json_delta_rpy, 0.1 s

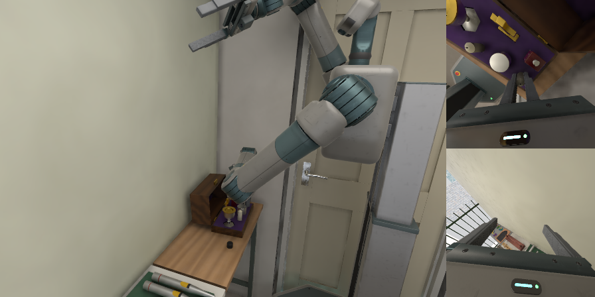R 451 352 776, 49 76 -42, 59 -65 -48, 128. L 453 -111 48, 0 0 -100, 81 -59 0, 19. Camera 83 956 661, 41 -87 -28, -90 -43 3

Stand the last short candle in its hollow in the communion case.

{"left": {"grip": 0.00}}
